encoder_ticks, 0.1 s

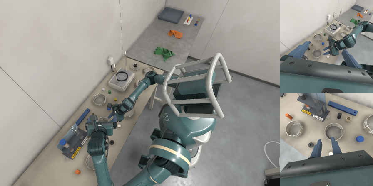R joints 65 15 -80 105 -141 73 47, 465 83 152, 48 38 -79, 65 -76 2, 31. L joints 39 49 -3 128 -88 83 -7, 417 175 391, 45 -72 -52, -87 -50 -6, 110. Torso joints 394. Base. Camera 125 415 1085, 22 -55 -81, -90 -43 4
2784,2223,1132,3243,443,2877,2587,31,2496,2606,2013,3505,1043,2994,1965,110,394,0,0,2048

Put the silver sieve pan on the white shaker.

2753,2165,1112,3145,427,2829,2575,31,2496,2606,2013,3505,1043,2995,1965,110,394,0,0,2048
